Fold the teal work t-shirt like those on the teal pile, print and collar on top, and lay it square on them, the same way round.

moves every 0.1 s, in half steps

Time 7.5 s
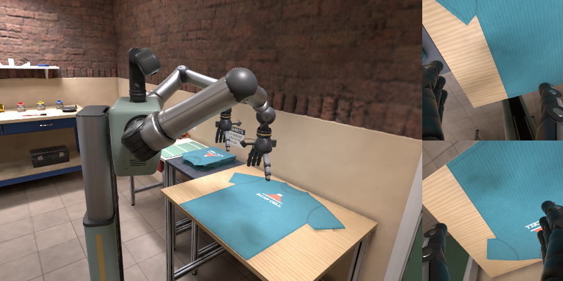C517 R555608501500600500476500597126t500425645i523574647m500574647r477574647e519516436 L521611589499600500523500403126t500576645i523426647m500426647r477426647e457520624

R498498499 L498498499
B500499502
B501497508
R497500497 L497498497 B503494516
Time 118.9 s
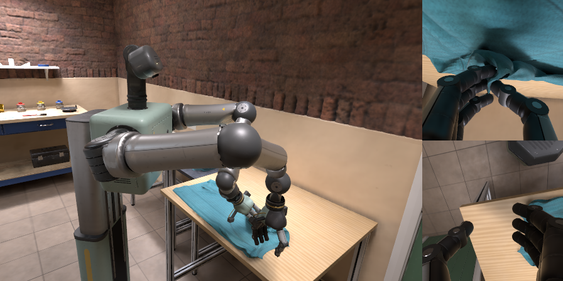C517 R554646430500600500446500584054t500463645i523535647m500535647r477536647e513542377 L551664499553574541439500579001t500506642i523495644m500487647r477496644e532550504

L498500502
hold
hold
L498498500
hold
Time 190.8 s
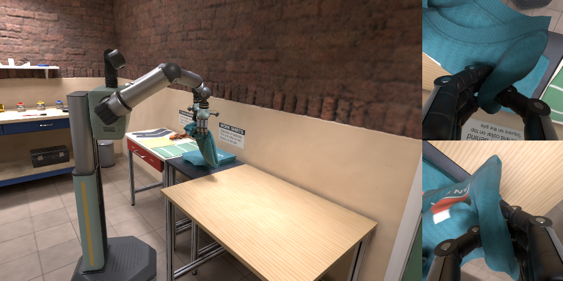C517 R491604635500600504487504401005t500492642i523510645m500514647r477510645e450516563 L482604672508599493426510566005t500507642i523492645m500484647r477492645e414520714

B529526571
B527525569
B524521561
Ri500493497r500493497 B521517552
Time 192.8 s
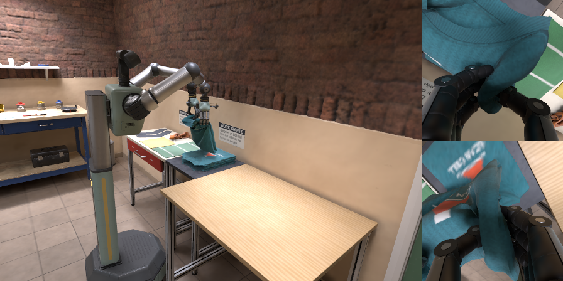C517 R489604689499600504514504401005t500492642i523509645m500514647r477509645e471516613 L470604723509599495411511544005t500506642i523492645m500484647r477492645e392520748

hold
hold
hold
hold
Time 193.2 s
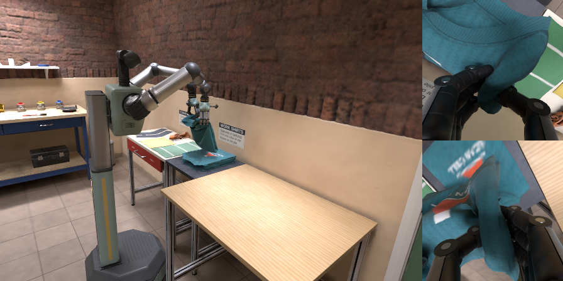C517 R489604689499600504514504401005t500492642i523509645m500514647r477509645e471516613 L470604723509599495411511544005t500506642i523492645m500484647r477492645e392520748

hold
hold
hold
hold
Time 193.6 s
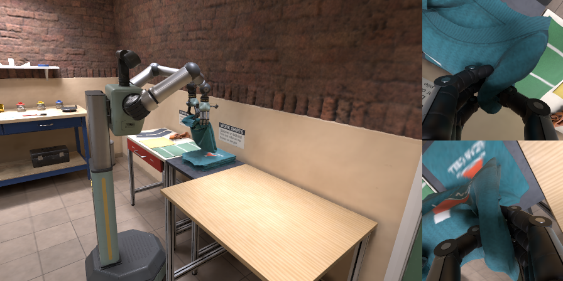C517 R489604689499600504514504401005t500492642i523509645m500514647r477509645e471516613 L470604723509599495411511544005t500506642i523492645m500484647r477492645e392520748

hold
hold
hold
R510498500502498497500 L508498499502498497500
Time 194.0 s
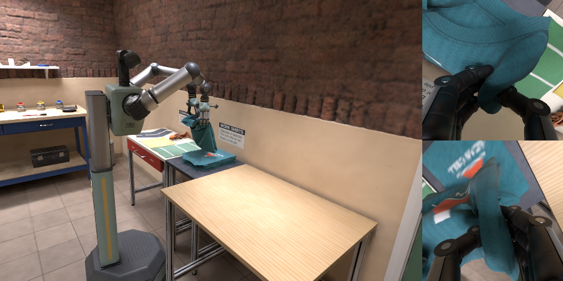C517 R489604689500600504514504401005t500492642i523509645m500514647r477509645e471515613 L470604723510599496411511544005t500506642i523492645m500484647r477492645e392520748

R525498504504498495500 L520498503504498495500
R539498508505496491500 L535498504505496494500
R550498511506494489500 L545498507506494489500
R554498512507494488500 L548498510507494488500
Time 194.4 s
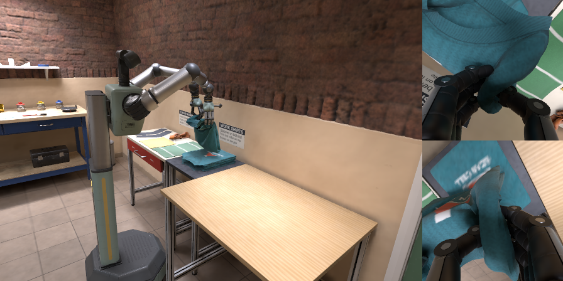C517 R499604692506600508517506402005t500492642i523509645m500514647r477509645e471516614 L479604724516599499410515542005t500506642i523492645m500484647r477492645e396521746

R555498514510494487500 L547496511507494488500
R552498515510494487500t500514493 L544496511507494488500
R553498513507494488500 L547498511509494489500
R553498516507494488500 L547498514509494489500e527504478
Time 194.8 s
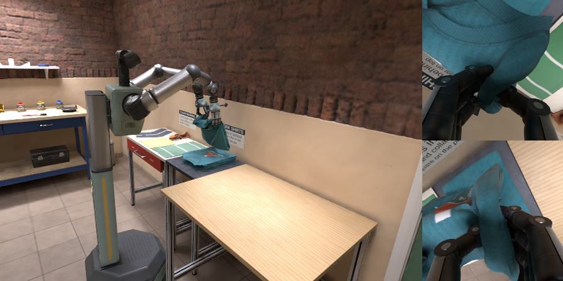C517 R512604696514598514523510403005t500492642i523509645m500514647r477509645e471518616 L490604728524597506410520539005t500506642i523492645m500484647r477492645e400522743

R553500516507496488500 L547500514508496486500e523504480
R552502518509496489500 L546502516508496486500
R551506519509496489500 L545506517509496489500
R550508521510496487500 L547508518509496489500
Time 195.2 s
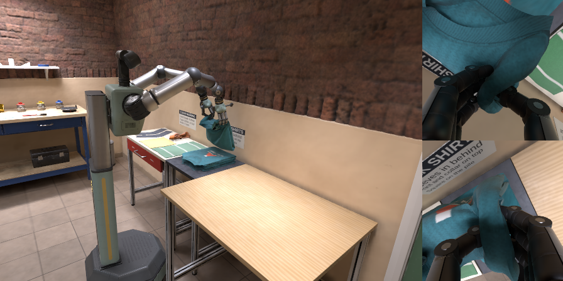C517 R524605700521596520527514405005t500492642i523509645m500514647r477509645e472522619 L501605732531594512411525538005t500506642i523492645m500484647r477492645e405524739

R547512518507496488500e512536514 L545512517509496489500
R539512512506498489500 L536510513507498491500
R525508510505500494500 L524506508505498494500i500506498
R512500504504500495500 L509500505
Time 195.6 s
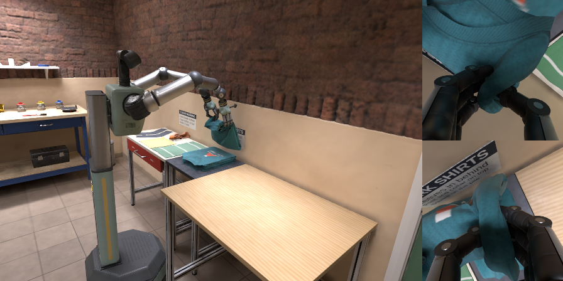C517 R532608704526594524529516405005t500492642i523509645m500514647r477509645e474527621 L509608735536592516411528537005t500506642i523492645m500484647r477492645e409527737

L500498500
L496498499500500497500
L497498498m500515495
hold
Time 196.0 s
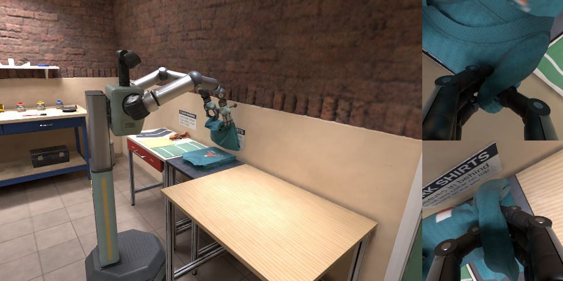C517 R532607704527593524529516406005t500492642i523509645m500514647r477509645e474527620 L509607735537591516412529537005t500506642i523493645m500484647r477492645e409527737

Lr500506498
hold
R497498498
hold
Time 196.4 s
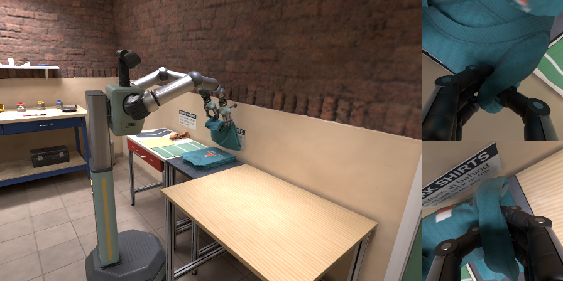C517 R532607704527593524529516406005t500492642i523509645m500514647r477509645e474527620 L509608735537591516412529537005t500506642i523493645m500484647r477493645e409527737

Lr500506497
hold
hold
hold
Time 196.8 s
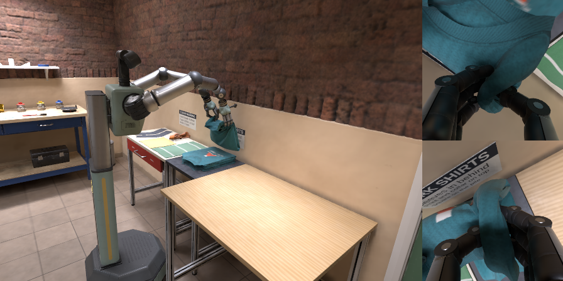C517 R532607704527593524529516406005t500492642i523509645m500514647r477509645e474527621 L509607735537591516412529537005t500506642i523492645m500484647r477493645e409527737

hold
hold
hold
hold
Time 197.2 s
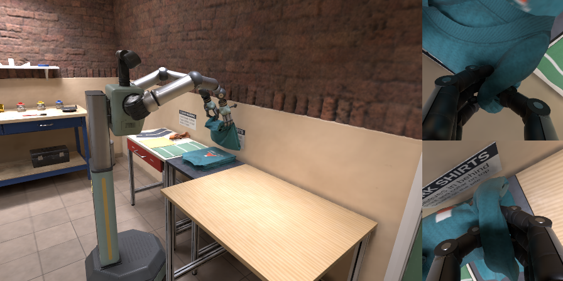C517 R532607704527593524529516406005t500492642i523509645m500514647r477509645e474527621 L509607735537591516412529537005t500506642i523492645m500484647r477493645e409527737

hold
hold
hold
hold
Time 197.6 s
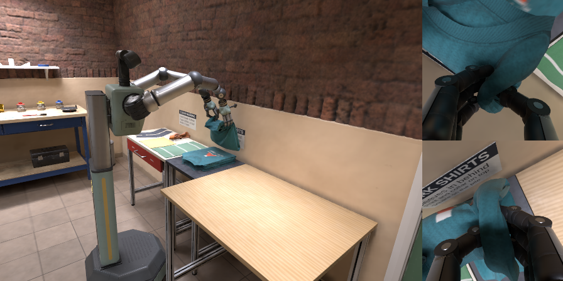C517 R532607704527593524529516406005t500492642i523509645m500514647r477509645e474527621 L509607735537591516412529537005t500506642i523492645m500484647r477493645e409527737

R497508498 L497508498
R497520498 L496520499
R495532496 L496532499502500501500
R494540495500500500500 L492540497
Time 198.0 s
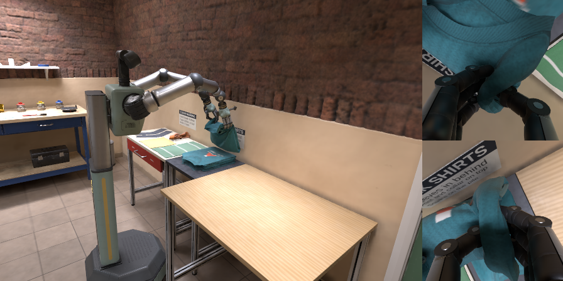C517 R531613704527593524529516406005t500492642i523509645m500514647r477509645e475529620 L509613735537592517412529537005t500506642i523492645m500484647r477493645e410529738

R487542490499500504500 L487542490498500503500
R481536485497500508500 L479536484495500506500
R473528479495500506500 L470530480495500506500e504510501
R466524476495500506500 L467524477495500506500
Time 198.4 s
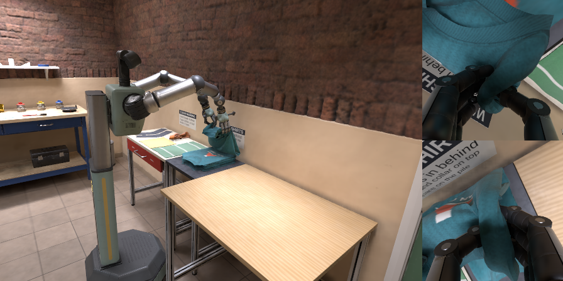C517 R527621701522595521528515405005t500492642i523509645m500514647r477509645e477532619 L504621732533593514411526536005t500506642i523492645m500484647r477493645e410533739

R465524473494500508500 L467524474494500508500
R468528476494500508500 L468528476494500508500
R472534478494500508500 L472532478494500508500
R475534480494500508500 L475534480494500508500
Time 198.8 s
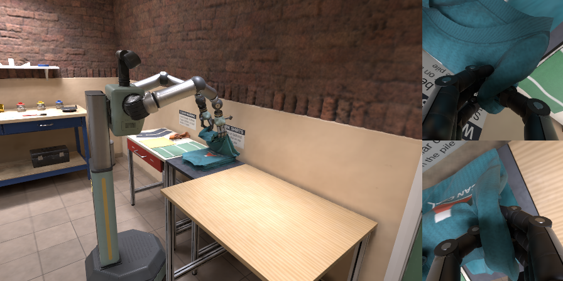C517 R521628696517597517527512404005t500492642i523509645m500514647r477509645e479534617 L498628727527596509409523535005t500506642i523492645m500484647r477493645e410535741

R475534480494500508500 L473536482495500509500
R475534480494500508500 L475534483495500509500
R475534480494500508500 L476534482494500508500
R475536480495500509500 L475536480494500508500
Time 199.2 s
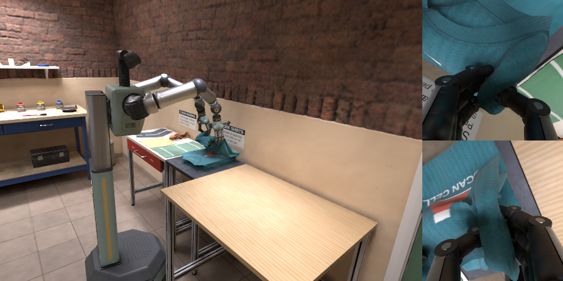C517 R515636692511599512526509404005t500492642i523509645m500515647r477509645e480537617 L493636723521598505408518535005t500506642i523492645m500484647r477493645e410539742

R475536480495500509500 L475536480494500508500e508518499
R475536480494498508500 L475536480494498508500e511518496
R475534480494498508500 L475534480494498508500
R475534480494500508500 L475534483494500508500
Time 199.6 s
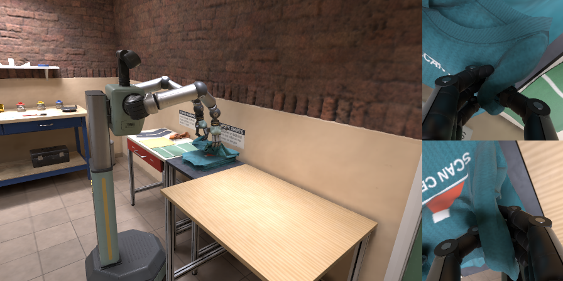C517 R510644688504600508526507404005t500492642i523509645m500515647r477509645e481541617 L487644719515599500407514533005t500506642i523493645m500484647r477493644e411543742

R475536480494500508500 L475536483494500508500
R476536482495500506500 L476534482495500506500
R481528485496500505500 L481528485495500506500
R484518488496500505500 L486520489496500505500
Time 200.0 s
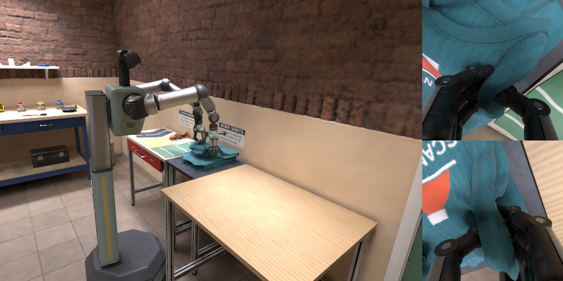C517 R506652685500600505526504404005t500492642i523509645m500515647r477509645e482545617 L483652716510599497406511533005t500507642i523493645m500484647r477493644e412547743

R491508493 L491510493
hold
hold
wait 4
R494502495 L492500497
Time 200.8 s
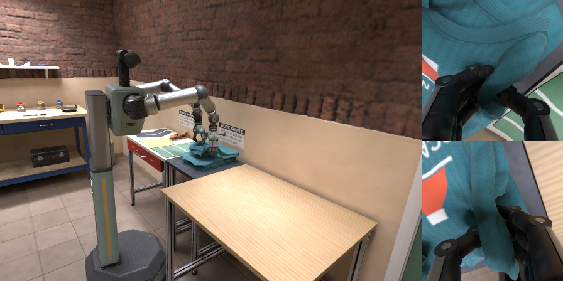C517 R506652684499600504526504404004t500492642i523509645m500515647r477509645e482546617 L483653715510599496406510533005t500507642i523492645m500484647r477493644e412548743

R487504490 L488502493499500502500
R483508487499500502500 L484508488
R481512485 L481512485499500502500
R481516485498500503500 L479516484499500504500
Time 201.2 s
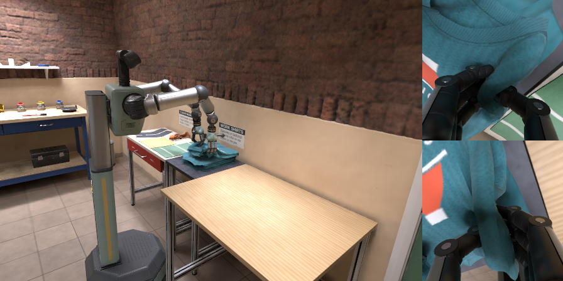C517 R503655682498600503526504404004t500492642i523509645m500515647r477509645e483546615 L480654713509600495406510533005t500507642i523492645m500484647r477493644e412550744

R481518485 L481518485
R483520487498500503500 L484520488498500503500e505510496
R486522489 L485522491e505512496
R489524491499500502500 L489524491499500502500e506514495
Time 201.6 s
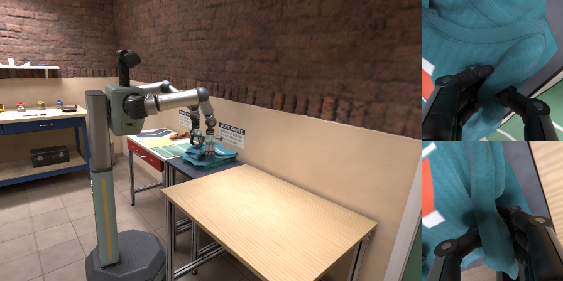C517 R499659679496600502526503403004t500493642i523509645m500515647r477509645e484549615 L476659711506600494406508533005t500507642i523492645m500484647r477493644e412551744

R491524493 L489526494
R494520495499500502500e504532501 L492522497499500502500
R495514496 L495516496
R497510498 L497510498
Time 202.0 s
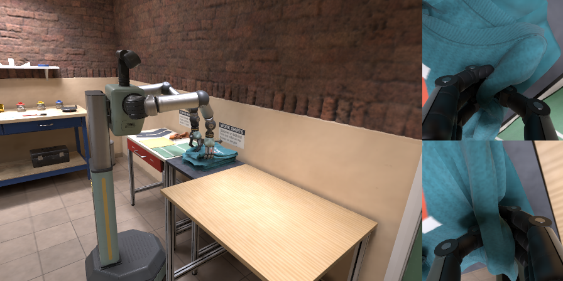C517 R498664678495600501526502403004t500493642i523509645m500515647r477509645e485553614 L475663710506600493406508533005t500507642i523492645m500484647r477494644e413554744

Ri500493498
hold
hold
Rm500486495
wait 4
Rt500514493
hold
hold
hold
R497506498t500512495i500494498m500487496r500494498 L496504499t500488494i500505498m500513495r500504499
R496506495t500504498i500499499m500492497r500499499 L493504499t500497498i500500499m500509497r500499500
